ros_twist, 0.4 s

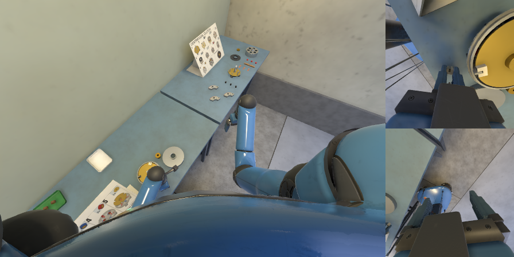R 475 -324 179, 0 0 -100, 0 -100 0, 94. L 263 123 31, 0 0 -100, 96 28 0, 17. Base. Camera 97 -11 895, 50 -8 -86, -17 -99 0

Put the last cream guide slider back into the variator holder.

right_twist: {linear: {x: 0.000, y: 0.000, z: 0.000}, angular: {x: 0.00, y: 0.00, z: 0.00}}
right_gripper: {position: 0.094}
left_twist: {linear: {x: 0.037, y: 0.093, z: 0.184}, angular: {x: 0.00, y: 0.00, z: 0.00}}
left_gripper: {position: 0.008}
cmd_vel: {linear: {x: 0.000, y: 0.000}, angular: {z: 0.000}}
